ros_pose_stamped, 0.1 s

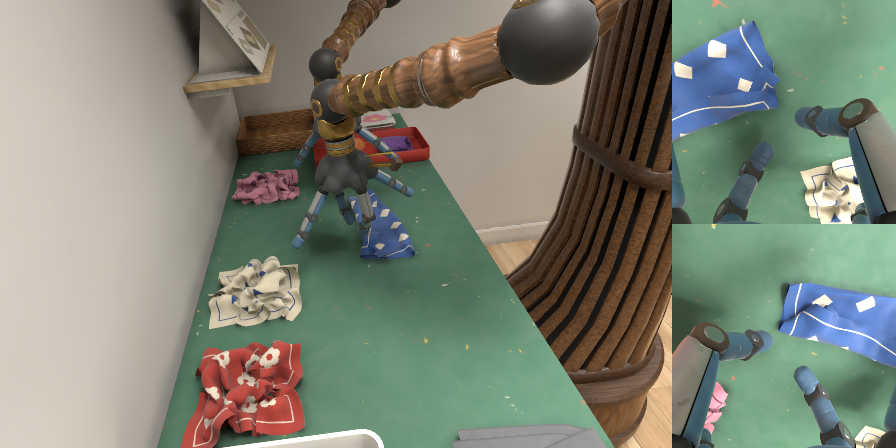R 651 -112 114, -9 1 -100, 37 93 -3, 41, tips 0 -30 179, 146 0 157, 0 31 179, -146 0 157. L 654 194 113, -9 -1 -100, -40 92 3, 40, tips 0 30 179, 146 0 157, 0 -30 179, -145 0 159. Base. Camera 706 1048 644, -1 -85 -52, -99 7 -10
right_pose: {position: {x: 0.6512, y: -0.1123, z: 0.1140}, orientation: {x: -0.191, y: -0.980, z: 0.006, w: 0.045}}
right_gripper: {position: 0.0410}
right_thumb: {thumb_x: 0.0000, thumb_y: -0.0300, thumb_z: 0.1789}
right_index: {index_x: 0.1458, index_y: -0.0002, index_z: 0.1572}
right_middle: {middle_x: -0.0004, middle_y: 0.0305, middle_z: 0.1795}
right_ring: {ring_x: -0.1460, ring_y: -0.0003, ring_z: 0.1572}
left_pose: {position: {x: 0.6544, y: 0.1941, z: 0.1131}, orientation: {x: 0.204, y: -0.978, z: -0.006, w: 0.045}}
left_gripper: {position: 0.0401}
left_thumb: {thumb_x: 0.0000, thumb_y: 0.0296, thumb_z: 0.1787}
left_index: {index_x: 0.1462, index_y: 0.0000, index_z: 0.1574}
left_middle: {middle_x: -0.0001, middle_y: -0.0301, middle_z: 0.1787}
left_ring: {ring_x: -0.1447, ring_y: -0.0001, ring_z: 0.1588}
base: {forward: 0.0000, left: 0.0000, turn_left: 0.000}

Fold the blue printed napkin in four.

right_pose: {position: {x: 0.6442, y: -0.1087, z: 0.0982}, orientation: {x: -0.260, y: -0.965, z: 0.002, w: 0.028}}
right_gripper: {position: 0.0407}
right_thumb: {thumb_x: 0.0000, thumb_y: -0.0303, thumb_z: 0.1789}
right_index: {index_x: 0.1459, index_y: -0.0002, index_z: 0.1571}
right_middle: {middle_x: -0.0004, middle_y: 0.0302, middle_z: 0.1793}
left_pose: {position: {x: 0.6516, y: 0.1767, z: 0.0971}, orientation: {x: 0.272, y: -0.962, z: -0.001, w: 0.027}}
left_gripper: {position: 0.0398}
left_thumb: {thumb_x: 0.0000, thumb_y: 0.0302, thumb_z: 0.1785}
left_index: {index_x: 0.1462, index_y: 0.0000, index_z: 0.1573}
left_middle: {middle_x: -0.0002, middle_y: -0.0306, middle_z: 0.1788}
left_ring: {ring_x: -0.1463, ring_y: -0.0001, ring_z: 0.1572}
base: {forward: 0.0000, left: 0.0001, turn_left: 0.000}
